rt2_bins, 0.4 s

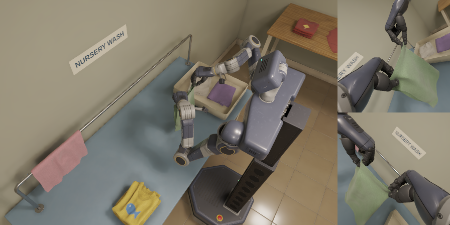R 416 -67 1215, 29 12 -95, 88 36 32, 0, tips 16 39 125, 25 50 126, 6 52 127, -10 43 56, -22 42 51. L 421 82 1184, 33 -21 -92, -54 76 -37, 0, tips 16 -38 125, 25 -53 126, 7 -50 126, -10 -43 56, -22 -42 51. Base. Camera 3 851 2218, 33 -52 -79, -82 -57 3

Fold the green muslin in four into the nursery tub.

0 128 127 129 128 128 128 255 128 128 128 128 128 128 128 128 128 128 128 128 128 128 128 127 128 129 129 127 128 255 128 128 128 128 128 128 128 128 128 128 128 128 128 128 128 128 128 128
